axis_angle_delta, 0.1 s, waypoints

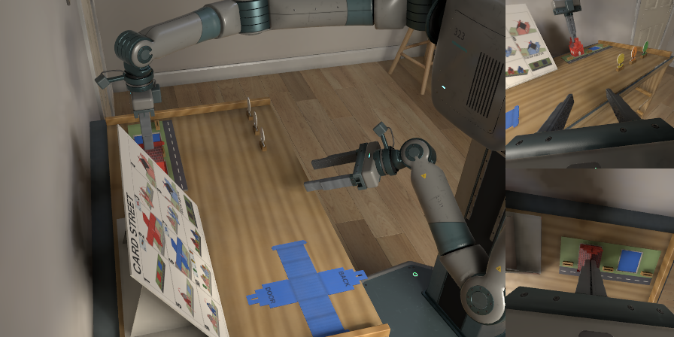R 749 -387 104, 0 0 -100, -17 -98 0, 1. L 392 -165 52, 70 -58 -42, -64 -77 0, 80. Base. Camera 957 751 908, -31 -72 -62, -92 40 0

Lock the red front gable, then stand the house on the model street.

right position: 0.0 0.0 0.1; rotation: 0.99 0.11 -0.11 0.4; gripper: 1.8
left position: 0.0 0.0 -0.1; rotation: 0.32 -0.25 -0.91 0.3
base: 0.0 0.1 0.0
